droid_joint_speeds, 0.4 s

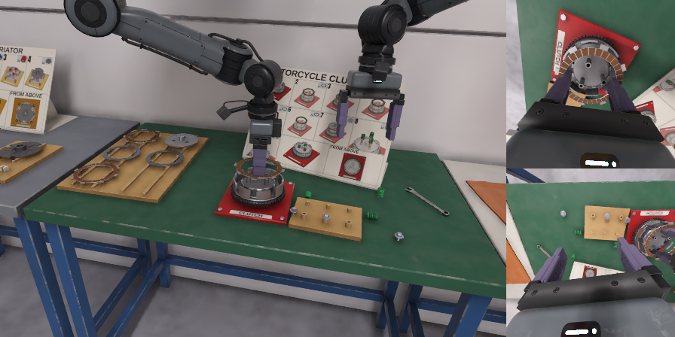R joints -13 56 -36 122 -73 -51 114, 147 -286 222, -11 -2 -99, -17 99 0, 94. L joints 7 7 -72 78 -30 -72 19, 176 -60 102, -1 0 -100, 99 15 0, 68. Torso joints 757. Base. Camera -579 -187 488, 87 17 -46, 20 -98 3

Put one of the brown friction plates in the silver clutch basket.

[0.00, 0.00, 0.00, 0.00, 0.00, 0.00, 0.00, 0.00, 0.09, -0.07, -0.14, -0.31, 0.16, 0.24, -0.05, 0.24, 0.000, 0.000, 0.000, 0.000]
